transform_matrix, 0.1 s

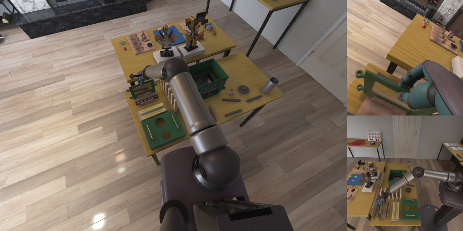R 732 281 149, -6 20 -98, 96 29 0, 1, tips 15 40 125, 24 55 125, 8 55 125, -10 40 60, -21 40 54. Base. Camera 8 146 981, 46 -7 -88, -14 -99 0
matrix: -0.282 0.957 -0.061 0.732 0.937 0.289 0.199 0.281 0.208 -0.001 -0.978 0.149; gripper: 0.001; thumb: 0.015 0.040 0.125; index: 0.024 0.055 0.125; middle: 0.008 0.055 0.125; ring: -0.010 0.040 0.060; little: -0.021 0.040 0.054
base: 0.000 0.000 0.000

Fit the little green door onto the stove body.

matrix: -0.282 0.958 -0.057 0.734 0.936 0.288 0.201 0.281 0.209 0.003 -0.978 0.173; gripper: 0.000; thumb: 0.017 0.061 0.116; index: 0.022 0.046 0.122; middle: 0.006 0.045 0.120; ring: -0.010 0.041 0.057; little: -0.021 0.041 0.052
